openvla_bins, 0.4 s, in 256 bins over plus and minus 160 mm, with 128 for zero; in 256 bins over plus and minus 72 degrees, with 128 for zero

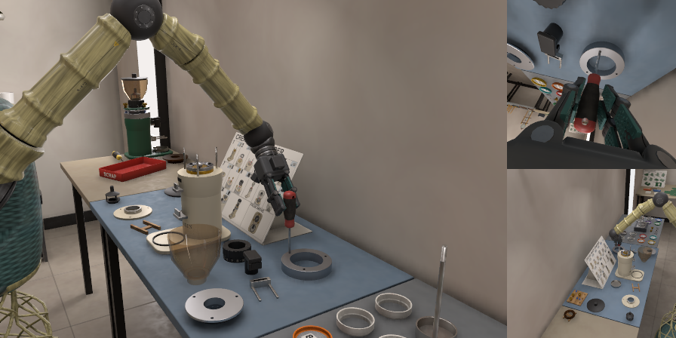R 89 99 1256, 32 87 -38, 89 -14 43, 32. Base. Camera 594, -1 -96 -27

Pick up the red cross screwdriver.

128 128 128 128 128 128 128 128 128 128
